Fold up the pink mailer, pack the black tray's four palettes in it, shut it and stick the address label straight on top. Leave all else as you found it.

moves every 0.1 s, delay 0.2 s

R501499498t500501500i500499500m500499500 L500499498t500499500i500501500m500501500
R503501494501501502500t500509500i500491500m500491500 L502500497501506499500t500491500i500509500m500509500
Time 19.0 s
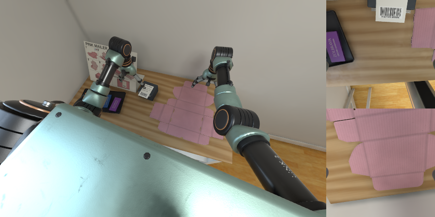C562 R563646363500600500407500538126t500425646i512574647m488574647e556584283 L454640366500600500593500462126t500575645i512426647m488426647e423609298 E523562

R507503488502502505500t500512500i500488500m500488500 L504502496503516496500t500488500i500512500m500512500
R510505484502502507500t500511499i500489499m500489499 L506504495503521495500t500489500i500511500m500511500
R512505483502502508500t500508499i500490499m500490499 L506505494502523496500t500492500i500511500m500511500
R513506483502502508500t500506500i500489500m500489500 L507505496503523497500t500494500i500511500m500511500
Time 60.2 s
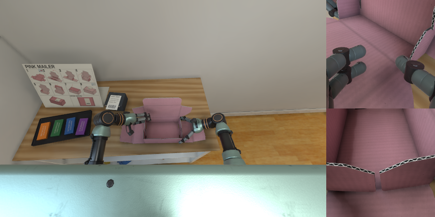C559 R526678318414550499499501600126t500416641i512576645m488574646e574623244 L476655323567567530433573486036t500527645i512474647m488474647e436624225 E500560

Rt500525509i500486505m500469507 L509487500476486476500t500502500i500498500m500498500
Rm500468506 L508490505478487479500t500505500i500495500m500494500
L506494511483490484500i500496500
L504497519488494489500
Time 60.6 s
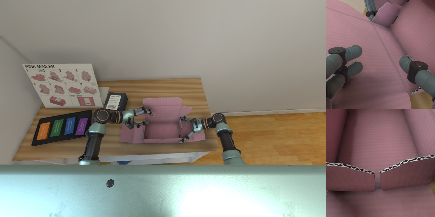C559 R526678318414550499500501600126t500417641i512576645m488574647e574623243 L480649323583550524469579447045t500532645i512470647m488470647e430623229 E500560

Rt500524509i500487505 L503501526493497493500
L499502523t500503500i500497500m500495500
Rt500523508i500488504m500470506 L493501513500499499500
L484499497501500501500t500502500m500494500
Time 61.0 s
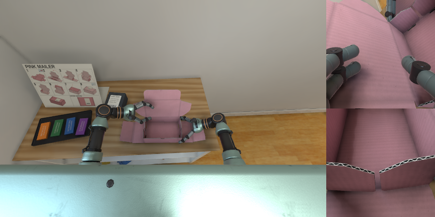C559 R526678318414550499500502600126t500416641i512576645m488573646e574623243 L481648333589540524485573433052t500535645i512466647m488467647e430624239 E500560

Rt500522508i500489503m500472506 L476497482502502503500t500498500i500502500m500498500
Rt500521508i500490503m500473506 L469501478505507505500t500496500m500503500
Rt500519508i500493503m500477506 L465507482509511508500t500490499i500508499m500510499
Rt500517508i500495503m500480506 L462512488511514510500t500483496i500513497m500515497
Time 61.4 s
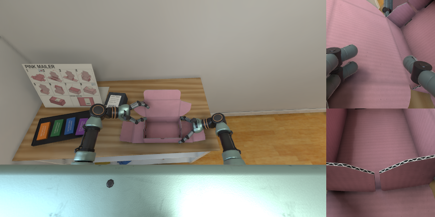C559 R526678318414550499500502600126t500416641i512575645m488574646e574623243 L473648329588542523481574435055t500536645i512465647m488464647e424622237 E500560

R500500499500499500500t500516507i500495502m500483505 L461515492512517512500t500476492i500519495m500520495
Rt500521508i500491503m500476506 L460517495513518512500t500483495i500514497m500515497
Rt500525509i500486505m500470507 L460519497513517512500t500507504i500496503m500496503
Rt500528509i500485505m500467507 L462520499512516512500i500492504m500491504
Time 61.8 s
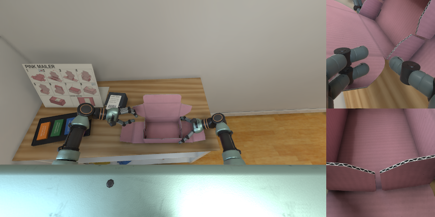C559 R526678318414550499499501600126t500417641i512577645m488575646e574623243 L454655324583555510453578459012t500512639i512483643m488484643e408617239 E500560

Rt500530510i500483506m500464507 L462522501512516512500t500509505i500496503m500494503
Rm500463507 L465524502511515511500t500502501
L469526502511514510500t500499500i500501500m500501500
Rt500528509i500485505 L479528501508510508500t500496499i500502499m500503499
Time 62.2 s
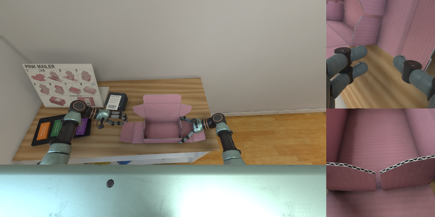C559 R526678318414550499499501600126t500417641i512576645m488574646e574623243 L439664324575566502435574483030t500524646i512477647m488477647e404614243 E500560

Rt500527509i500486505m500465507 L490531501505506505500t500499500i500501500m500501500
Rt500525509i500487505m500466507 L497522500503503503500t500496499i500504499m500504499
L500509499t500500501i500500501m500500501
Rt500524508i500488504m500467506 Lt500497500i500502500m500502500
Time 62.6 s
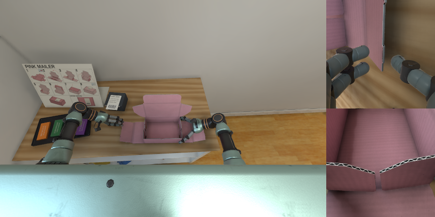C559 R526678318414550499499501600126t500417641i512576645m488574646e574623243 L431677324569572500428569500026t500522645i512478646m488479646e405614248 E500560

Rt500523508m500469506 Lt500501500i500500501m500500501
Ri500489504m500470507 Lt500501500
Rt500522508m500471506
Rt500520508i500493503m500476506 L500498500
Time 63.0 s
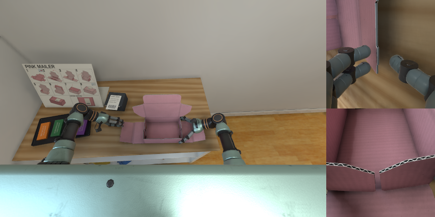C559 R526678318414550499499501600126t500417641i512576645m488574646e574623243 L431678324568573500427568500024t500521645i512480647m488480647e406615248 E500560

hold
Rt500524509i500489504m500471507
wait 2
R500502500m500469507 L503501491500498500500
R500503500t500524509m500468507 L507503484499496500500
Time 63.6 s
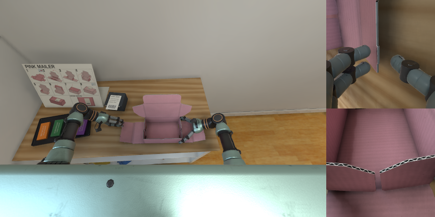C559 R526678318414550499499501600126t500417641i512576645m488574646e574623243 L431678324568573500427568500024t500521645i512480647m488480647e406615249 E500560

R500505499 L514505486
R500506499 L519506494t500496500i500505499m500505499
L514505499501499500500t500495500i500506499m500506499
Li500506500m500506500
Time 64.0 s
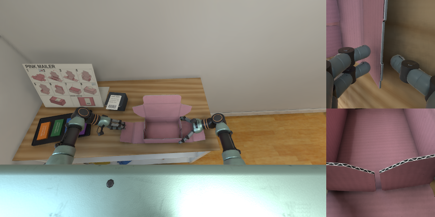C559 R526679319413550499499500600126t500417641i512576645m488574646e574623244 L436680320568573502427568497024t500521645i512480647m488480647e407616244 E500560

L501500500t500495500i500505500m500505500
Lt500495500i500505500m500505500
Rt500523509i500490504m500470507 Lt500495500i500505500m500505500
Rt500524509m500469507 Lt500495500i500505500m500505500
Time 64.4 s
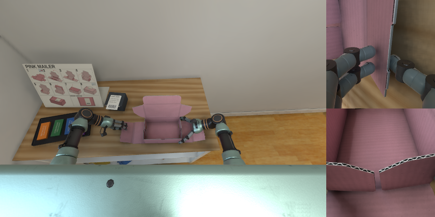C559 R526679319413550500499499600126t500416641i512576645m488574647e574623244 L438681320568573503427568497010t500514645i512487647m488487647e409617243 E500560

Lt500495500i500505500m500505500
Lt500501500i500505500m500506500
L501495500t500495498i500504498m500505498
L503490500499500500500t500484492i500511494m500511494
